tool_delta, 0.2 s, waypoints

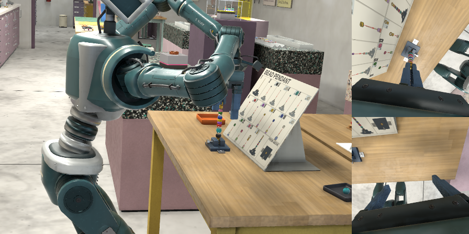R 161 329 1504, 0 100 -1, 36 -1 -93, 110. L 180 363 1808, 0 100 0, -91 0 -42, 4. Base. Camera 1383, 1 23 97, 100 -6 0

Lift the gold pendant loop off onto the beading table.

R500500500 L501499500500500500496 B500500500
